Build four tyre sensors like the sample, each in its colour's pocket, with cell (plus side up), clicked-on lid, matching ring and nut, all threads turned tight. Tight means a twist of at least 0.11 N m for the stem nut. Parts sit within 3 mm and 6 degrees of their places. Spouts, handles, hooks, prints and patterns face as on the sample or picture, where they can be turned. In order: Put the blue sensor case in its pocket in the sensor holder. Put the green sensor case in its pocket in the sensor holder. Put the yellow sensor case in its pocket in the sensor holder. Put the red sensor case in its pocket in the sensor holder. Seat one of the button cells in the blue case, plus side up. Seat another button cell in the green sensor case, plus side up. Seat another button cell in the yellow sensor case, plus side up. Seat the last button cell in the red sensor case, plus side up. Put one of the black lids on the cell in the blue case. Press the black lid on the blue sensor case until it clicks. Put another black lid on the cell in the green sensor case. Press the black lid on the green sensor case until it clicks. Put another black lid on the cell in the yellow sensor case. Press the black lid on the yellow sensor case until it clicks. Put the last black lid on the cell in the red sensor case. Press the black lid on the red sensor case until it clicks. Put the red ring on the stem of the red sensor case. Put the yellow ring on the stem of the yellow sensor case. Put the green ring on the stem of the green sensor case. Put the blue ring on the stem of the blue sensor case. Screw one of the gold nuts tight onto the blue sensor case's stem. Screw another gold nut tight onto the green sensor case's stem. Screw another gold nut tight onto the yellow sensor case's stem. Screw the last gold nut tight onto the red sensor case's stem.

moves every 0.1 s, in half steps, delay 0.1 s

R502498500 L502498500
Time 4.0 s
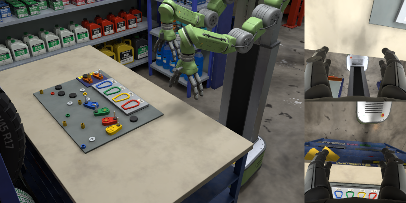C534 R520674630500600500571500430126t518426647i518574647m482574647r482426647e580638672 L537674536500600500429500570126t518574647i518426647m482426647r482574647e602632574

B500499502
B500496508
B500492516
R502500502 B500488524
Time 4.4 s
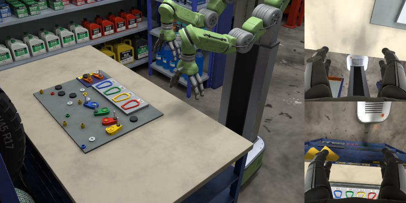C534 R520674629500600500572500431126t518426647i518574647m482574647r482426647e579638672 L539674536500600500428500569126t518574647i518426647m482426647r482574647e602632574

B500484532
L501498504 B500480540
B501476548
B501472555
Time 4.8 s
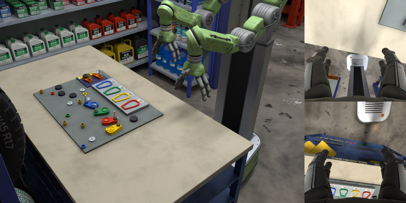C534 R518674623500600500579500438126t518426647i518574647m482574647r482426647e574638671 L546674532500600500421500562126t518574647i518426647m482426647r482574647e604632576

B501469561
B501467567
B502465571
B502462576
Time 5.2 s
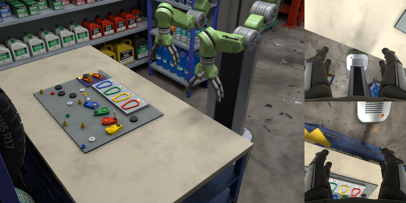C534 R515674612500600500589500453126t518426647i518574647m482574647r482426647e562638669 L559674527500600500411500547126t518574647i518426647m482426647r482574647e609632581

B502460580
B502459584
B503458585
B503457586
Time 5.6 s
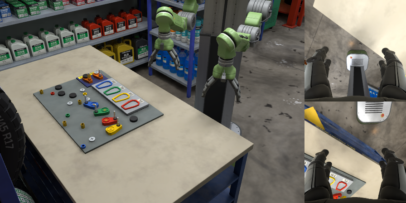C534 R515674596500600500597500475126t518426647i518574647m482574647r482426647e548638663 L578674524500600500403500525126t518574647i518426647m482426647r482574647e613632587

B503456588
B502456588
B502457587
B502458584
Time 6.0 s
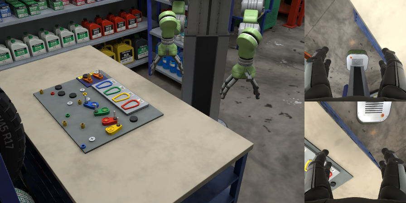C534 R519674580500600500600500500126t518426647i518574647m482574647r482426647e534638652 L597674525500600500400500500126t518574647i518426647m482426647r482574647e616632596

B503459583
B502461579
L502500500 B502463575
B502465571
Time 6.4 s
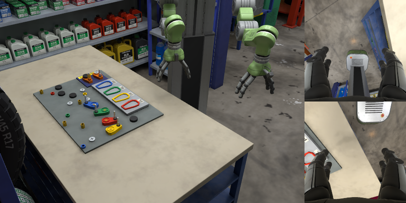C534 R526674566500600500597500524126t518426647i518574647m482574647r482426647e524638640 L615674531500600500403500476126t518574647i518426647m482426647r482574647e617632604

B502467565
B501470559
B500474552
B500478546
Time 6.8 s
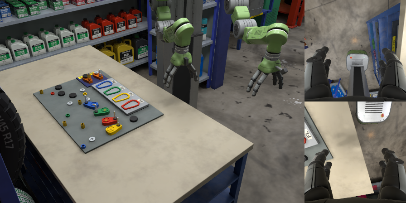C534 R535674555500600500590500543126t518426647i518574647m482574647r482426647e517638626 L629674539500600500410500457126t518574647i518426647m482426647r482574647e616632612

B500481538
B500485530
B500489522
B500493514
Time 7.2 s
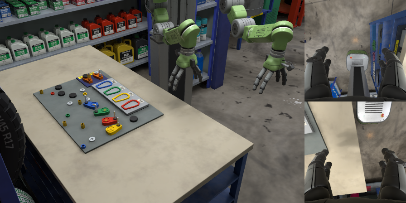C534 R539674552500600500586500550126t518426647i518574647m482574647r482426647e516638621 L635674543500600500414500450126t518574647i518426647m482426647r482574647e615632615

hold
hold
hold
hold
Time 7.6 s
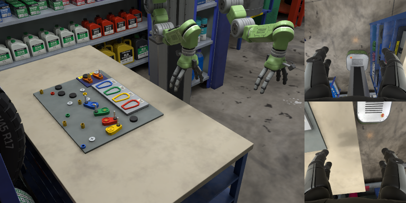C534 R540674551500600500586500552126t518426647i518574647m482574647r482426647e515638619 L636674544500600500414500448126t518574647i518426647m482426647r482574647e615632616

hold
hold
R488500500500508500500t500503500i500498500m500498500r500502500
R472498497500518500500t500508500i500492500m500492500r500508500
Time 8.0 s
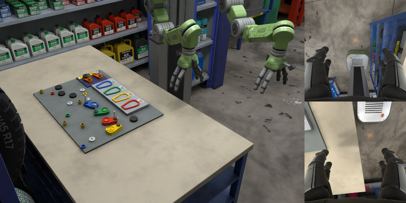C534 R540674551500600500586500551126t518426647i518574647m482574647r482426647e515638619 L636674544500600500414500448126t518574647i518426647m482426647r482574647e615632616

R446498494500534500500t500512500i500488500m500488500r500512500e495496505
R423498490500548500500t500510500i500489500m500489500r500511500e495494505
R399500485500562500500t500508500i500489500m500489500r500510500e495490503 Le500498498
R383500482500572502500t500506500i500489500m500489500r500511500e497494495
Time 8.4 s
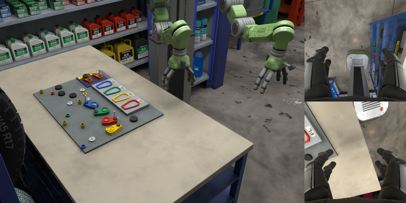C534 R528674549501600500597499526106t518439647i518561647m482561647r482439647e514637620 L636674544500600500414500448126t518574647i518426647m482426647r482574647e615632616

R375500483500576502500t500505500i500489500m500489500r500511500e494496489
R375498485500576502500t500505500i500489500m500489500r500511500e491494480 Le500500498
R374498489500576502500t500507500i500489500m500489500r500511500e489494473
R374498491500574502500t500508500i500489500m500489500r500511500e483486470 Le500502498
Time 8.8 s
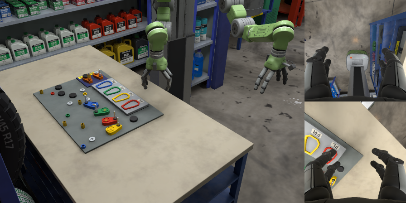C534 R502674545501600500596499473086t518446647i518548647m482548647r482452647e513636618 L636674544500600500414500448126t518574647i518426647m482426647r482574647e615632616

R373498493500574502500t500509500i500489500m500489500r500511500e478482467
R373496495500576502500t500509500i500489500m500489500r500511500e470490462
R372498499499576504500t500509500i500495500m500495500r500505500e463500459
R374498501499576504500t500508500i500496500m500496500r500505500
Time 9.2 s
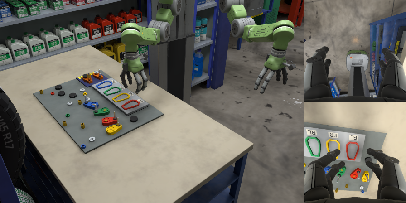C534 R476674544501600500568499427062t518457647i518535647m482535647r482465647e509633611 L636674544500600500414500448126t518574647i518426647m482426647r482574647e615632616

R375498505500576502500r500502499
R373496507500576502500t500508499i500485497m500485497r500515497
R372498509500576502500t500502500i500499500m500499500r500501500
R376498510500574502500t500505499i500495499m500495499r500505499
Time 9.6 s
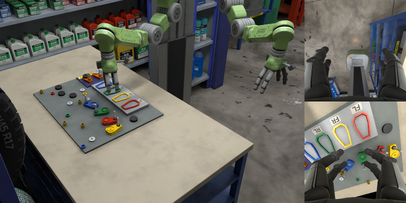C534 R450674544501600500521500402045t518466647i518527646m482527646r482473646e498634603 L636674544500600500414500448126t518574647i518426647m482426647r482574647e615632616

R388500512500568502500t500501500i500506501m500506501r500494501
R406502511500558502500
R435506508500542502500
R463506503500526502500
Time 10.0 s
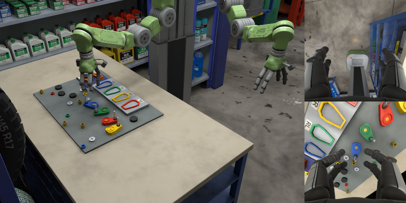C534 R428675546501600500475500403047t518468646i518531647m482531647r482469646e484633596 L635674544500600500414500448126t518574647i518426647m482426647r482574647e615633616

R483502503500514502500
hold
R502498502500500502500
hold
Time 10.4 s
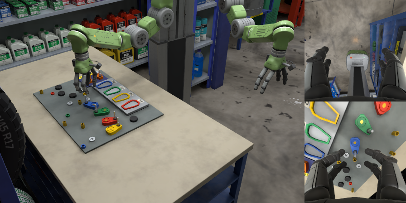C534 R424676547501600500467500406048t518468647i518532647m482532647r482468647e480634595 L636674544500600500414500448126t518574647i518426647m482426647r482574647e615632616

hold
R500496502e500498498 L499504504e500502498
Re499502496 L499512504e500510498
R502496502e497508495 L502522502e500520498
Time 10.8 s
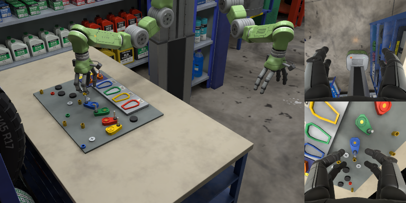C534 R424676546500600500467500406048t518468647i518532647m482532647r482468647e481634595 L635675544500600500414500448126t518574647i518426647m482426647r482574647e615633616

Re497512495 L502530502e500528498
Re497510495 L502534502e500530498
Re497510495 L500534502e500530500
Re497510495 L499530504e500528500
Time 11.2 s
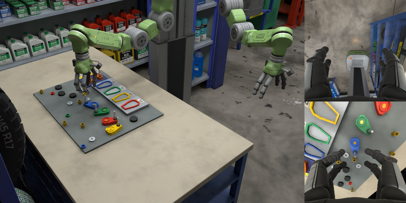C534 R424676546500600500467500406048t518468647i518532647m482532647r482468647e480636595 L636682544500600500414500448126t518574647i518426647m482426647r482574647e615638616

R500500502e497510495 L499524504e500524498
Re497508495 L501518504e500520498
Re499506496 L502510502e503516496
R501498504e498504498 L502502502e503510496
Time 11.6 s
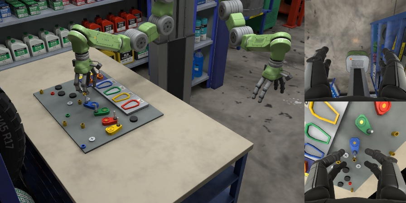C534 R424676546500600500467500406048t518468647i518532647m482532647r482468647e480638594 L636687544500600500414500448126t518574647i518426647m482426647r482574647e615643616

Le500502498
Re500500498 Le500498498
hold
hold
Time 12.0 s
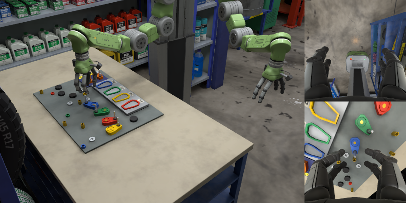C534 R424676546500600500467500405048t518468647i518532647m482532647r482468647e480638594 L636687544500600500414500448126t518574647i518426647m482426647r482574647e615645616

R504504503
R508512501
R508526501e509514504
R504542503e511518506
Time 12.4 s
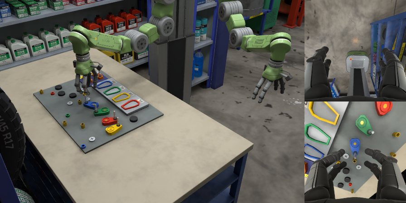C534 R425678546500600500467500405048t518468647i518532647m482532647r482468647e480639594 L636687544500600500414500448126t518574647i518426647m482426647r482574647e615645616

R502542502e508520503
R500528502e504520501 Le500500498
R500512502
hold
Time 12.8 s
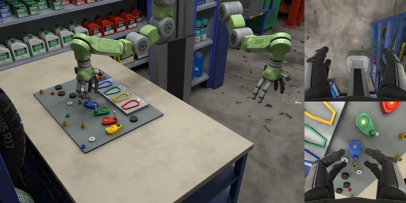C534 R425686546500600500467500405048t518468647i518532647m482532647r482468647e481643595 L636687544500600500414500448126t518574647i518426647m482426647r482574647e615645616

hold
R501498504
hold
hold
R501496506
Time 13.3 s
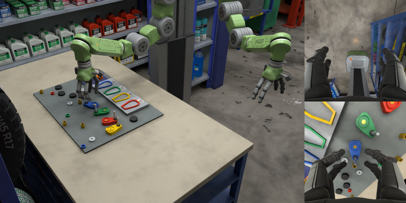C534 R425686546500600500467500405048t518468647i518532647m482532647r482468647e481643595 L636687544500600500414500448126t518574647i518426647m482426647r482574647e615645616

hold
hold
hold
R502506502
R500514500
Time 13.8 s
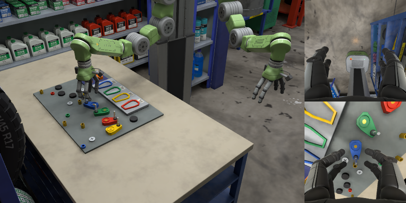C534 R425686547500600500467500405048t518468647i518532647m482532647r482468647e482643595 L636687544500600500414500448126t518574647i518426647m482426647r482574647e615645616

R500528500500500502500
R500538500
R502540500
R502534502
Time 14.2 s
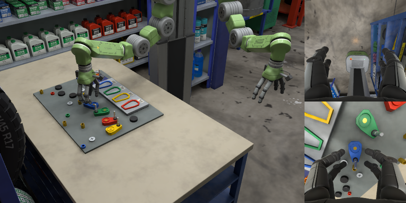C534 R425691546500600500467500405048t518468647i518532647m482532647r482468647e482646596 L636687544500600500414500448126t518574647i518426647m482426647r482574647e615645616

R501528504
R501522504t500503500i500497500m500497500r500503500
R500512502t500508500i500491500m500491500r500508500
R500506502t500512500i500488500m500488500r500512500
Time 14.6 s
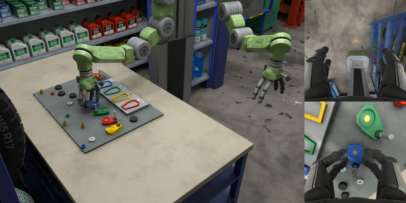C534 R425698546500600500467500406045t518469647i518530647m482530647r482470647e483650596 L636687544500600500414500448126t518574647i518426647m482426647r482574647e615645616

Rt500502499i500497499m500497499r500503499
Rt500507498i500488496m500491497r500509497
Rt500513495i500479492m500483493r500516493
Rt500517494i500475491m500479492r500521492
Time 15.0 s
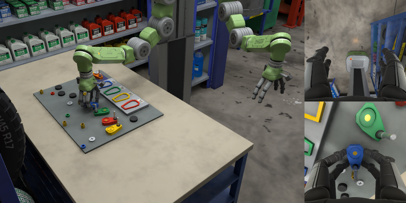C534 R425699546500600500467500405038t518473646i518526647m482522646r482477646e483650596 L636687544500600500414500448126t518574647i518426647m482426647r482574647e615645616

Rt500517494m500482493r500519493
Rr500518494
hold
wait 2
R504492511500494500500
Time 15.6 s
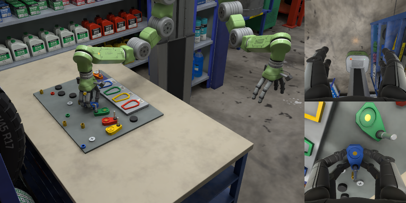C534 R425699546499600500467500406035t518474646i518525646m482520645r482479645e483650596 L636687544500600500414500448126t518574647i518426647m482426647r482574647e615645616

R507482526500484500500
R511468549500468500500
R518458570500454500500
R522452591500442500500
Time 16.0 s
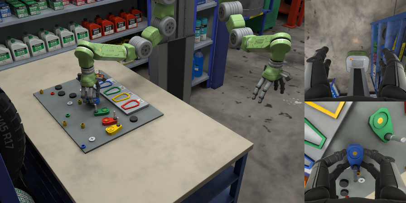C534 R427695553499600500483500402035t518474646i518525646m482520645r482479645e485649599 L636687544500600500414500448126t518574647i518426647m482426647r482574647e615645616

R525454604500434498500
R526464611502430498500
R526478611502430498500
R525498598502436498500
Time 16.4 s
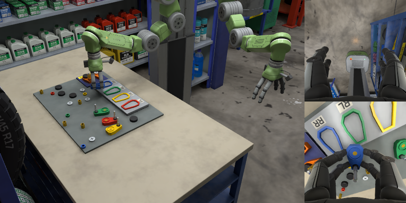C534 R432686574499600499529499404035t518474646i518525646m482520645r482479645e494646611 L636687544500600500414500448126t518574647i518426647m482426647r482574647e615645616

R519512583502444500500
R513520559502460500500
R510518536502476498500e522496512
R505512519502488498500
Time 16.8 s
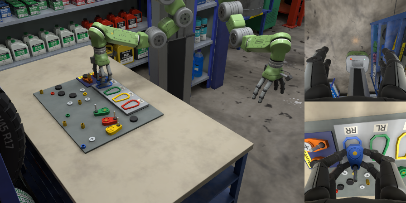C534 R436689589500600499561500421035t518474646i518525646m482520645r482479645e505645619 L636687544500600500414500448126t518574647i518426647m482426647r482574647e615645616

hold
hold
hold
R500506502
R500514502
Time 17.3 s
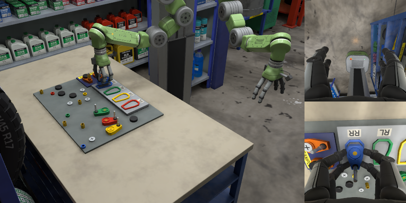C534 R436690590500600500563500422035t518474646i518525646m482520645r482479645e505644619 L636687544500600500414500448126t518574647i518426647m482426647r482574647e615644616

R502518502
R502518502t500512496i500482494m500487495r500513495
R499512504t500504499i500494499m500495499r500505499
R499506504t500499500i500501500m500501500r500499500
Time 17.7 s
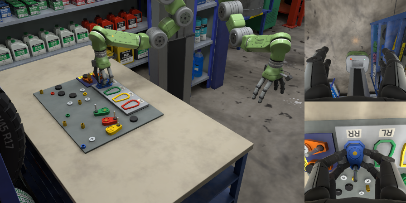C534 R436694590500600500562500422036t518474646i518525646m482520645r482479645e505646619 L636687544500600500414500448126t518574647i518426647m482426647r482574647e615644616

Rt500499500i500501500m500501500r500499500
Rt500499500i500502500m500502500r500499500
Rt500498500i500503500m500502500r500498500
Rt500496500i500505500m500504500r500496500
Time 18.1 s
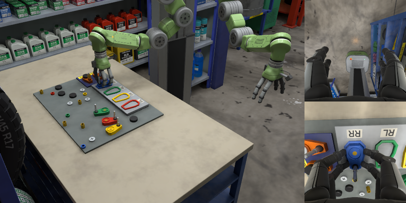C534 R436694590500600500562500422039t518472646i518527646m482522645r482477645e505646619 L636687544500600500414500448126t518574647i518426647m482426647r482574647e615644616

hold
Rt500499500i500505501r500498500
R502496502i500502500m500505500r500496500
R502490502i500501500m500505501r500495501
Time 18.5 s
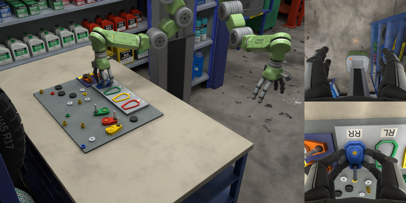C534 R436694590500600500562500422047t518468646i518531646m482526645r482474645e505646619 L636687544500600500414500448126t518574647i518426647m482426647r482574647e615644616

R500484502m500505501
R500470502t500499500r500497501
R500456502
R501442492
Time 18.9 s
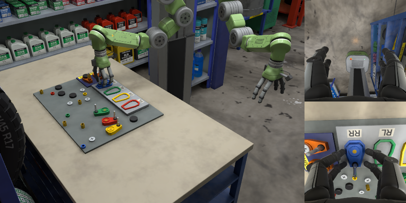C534 R436691590500600500562500422048t518469646i518532646m482531646r482469646e505645619 L636687544500600500414500448126t518574647i518426647m482426647r482574647e615644616

R504436478500504500500m500501500
R504438454500508500500
R506448432500510500500
R507462408498512500500
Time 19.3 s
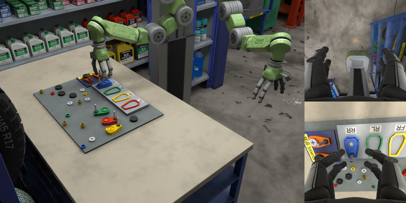C534 R436679585499600500560501420048t518468646i518532646m482531646r482469646e502639617 L636687544500600500414500448126t518574647i518426647m482426647r482574647e615644616

R509476394498514500500
R511494388498514500500
R509508386498514500500
R509524386498516500500e469508439
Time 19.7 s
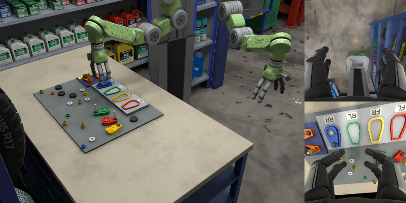C534 R438674563500600500553501415048t518468646i518532646m482532646r482469646e495636608 L636687544500600500414500448126t518574647i518426647m482426647r482574647e615644616

R509534388498516500500e473508438
R508540402498514500500
R507540418498512502500
R507530442496508501500
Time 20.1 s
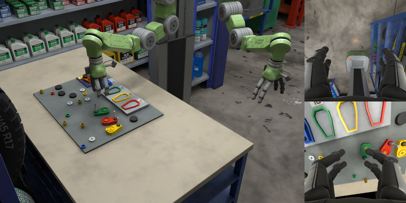C534 R440681540500600501543501410049t518468646i518532646m482532646r482469646e489638595 L635687544500600500414500448126t518574647i518426647m482426647r482574647e615645616

R504520466496504501500
R502508488
R500500498
hold
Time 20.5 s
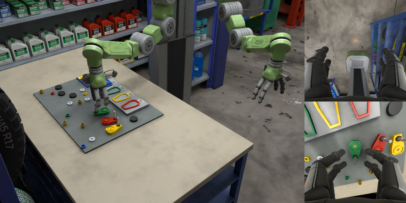C534 R440685531500600500540500408049t518468646i518532646m482532646r482469646e487641590 L636687544500600500414500448126t518574647i518426647m482426647r482574647e615645616

hold
hold
hold
R501506504
R501514504
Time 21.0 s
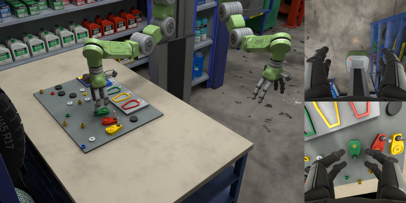C534 R440685531500600500540500408049t518468646i518532646m482532646r482469646e487641590 L636687544500600500414500448126t518574647i518426647m482426647r482574647e615645616

R501528504
R500538502
R500540502
R500536502500502500500
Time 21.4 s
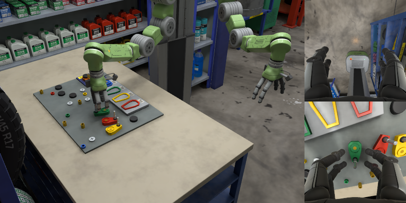C534 R440691531500600500540500408049t518468646i518532646m482532646r482469646e488644591 L636687544500600500414500448126t518574647i518426647m482426647r482574647e615645616

R502528502
R501520504t500502500i500498500m500498500r500503500
R501512504t500508500i500492500m500492500r500508500
R501506504t500511500i500489500m500488500r500512500
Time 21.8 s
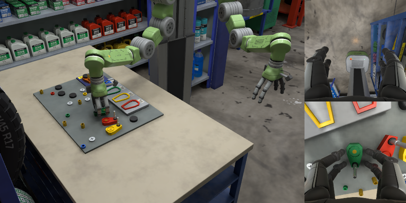C534 R440698531500600500539500408048t518468646i518532646m482532646r482469646e488647591 L636687544500600500414500448126t518574647i518426647m482426647r482574647e615645616

Rt500511500i500489500m500489500r500506500
R500500502t500498500i500501500m500496500r500505500
R500502502t500503499i500495499m500497499r500504499
Rt500511497i500485496m500488496r500513496
